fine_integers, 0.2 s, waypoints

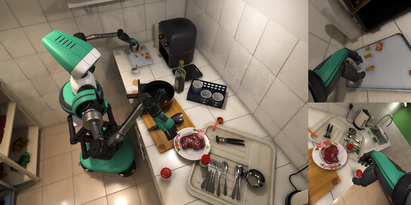R 391 -532 263, -1 0 -100, 55 -84 0, 54, tips 15 12 124, 21 81 126, 4 81 126, -12 82 122, -27 84 109. L 512 472 69, -1 0 -100, -96 -28 1, 31, tips 15 -24 124, 24 -69 126, 7 -70 126, -10 -40 66, -21 -39 59. Base. Camera 170 -998 1123, 20 60 -77, 93 -36 -4
39078,-53204,26274,-30077,-8974,87,5417,1529,1214,12435,2079,8129,12569,397,8134,12563,-1249,8170,12196,-2735,8417,10912,51222,47170,6853,25101,-18726,-81,3056,1479,-2381,12443,2412,-6903,12572,665,-6971,12567,-1025,-3985,6607,-2118,-3939,5947,0,0,0

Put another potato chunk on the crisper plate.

39103,-53208,26253,-30074,-8973,96,5420,1534,1222,12437,2079,8123,12571,399,8137,12559,-1248,8185,12198,-2727,8422,10909,51370,46320,4419,24603,-19377,-87,3222,1479,-2290,12443,2412,-6982,12572,664,-7049,12566,-1031,-3975,6607,-2085,-3944,5952,2,7,-1
